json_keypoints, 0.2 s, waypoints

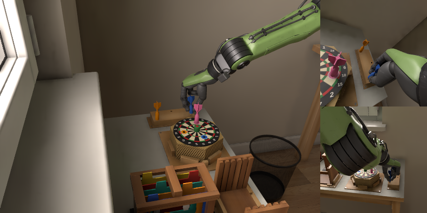R 349 -446 805, 0 0 -100, 69 -72 0, 2, tips 15 39 124, 24 59 125, 7 53 125, -10 40 62. Base. Camera 686 269 1295, -26 -81 -53, -95 30 2
{"arm": {"points": [348.7, -445.9, 925.4, 341.2, -437.9, 805.4, 356.4, -453.8, 805.4], "thumb": [15.1, 38.6, 123.6], "index": [23.6, 58.5, 125.4], "middle": [6.5, 52.7, 124.6], "ring": [-10.0, 40.4, 61.7]}, "base": [0.0, 0.0, 0.000]}

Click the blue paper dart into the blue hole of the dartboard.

{"arm": {"points": [349.1, -445.3, 953.2, 342.9, -437.2, 833.2, 355.6, -453.1, 833.2], "thumb": [16.1, 49.6, 119.6], "index": [22.6, 49.5, 122.4], "middle": [6.2, 48.9, 122.8], "ring": [-10.0, 40.4, 58.7]}, "base": [-0.1, 0.0, 0.000]}
